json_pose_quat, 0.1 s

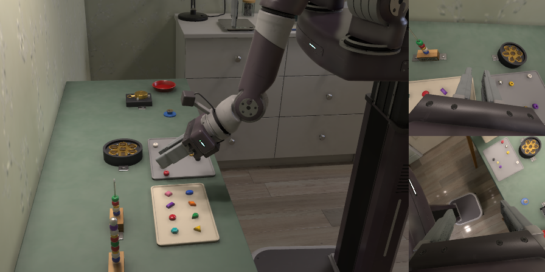R 280 -45 290, 6 43 -90, 98 -21 -4, 94. L 512 294 80, 77 -14 -62, -18 -98 0, 23. Base. Camera 503 1166 582, -8 -89 -46, -100 7 3
{"right": {"position": [0.280, -0.045, 0.290], "rotation": [0.154, -0.760, -0.611, -0.160], "gripper": 0.094}, "left": {"position": [0.512, 0.294, 0.080], "rotation": [0.037, 0.898, -0.080, 0.431], "gripper": 0.023}, "base": [0.000, 0.000, 0.000]}

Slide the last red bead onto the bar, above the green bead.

{"right": {"position": [0.280, -0.046, 0.291], "rotation": [0.154, -0.759, -0.611, -0.161]}, "left": {"position": [0.499, 0.258, 0.067], "rotation": [0.053, 0.894, -0.106, 0.432]}}
